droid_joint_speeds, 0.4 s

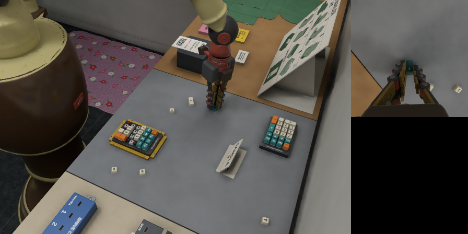R joints -13 35 37 76 0 32 52, 628 138 24, -1 0 -100, -63 -78 1, 15. Torso joints 290. Base. Camera 708 -622 779, -18 65 -74, 96 27 0

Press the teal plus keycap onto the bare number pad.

[0.07, -0.29, 0.04, 0.24, -0.01, 0.01, -0.20, 0.92, 0.000, 0.000, 0.000, 0.000]
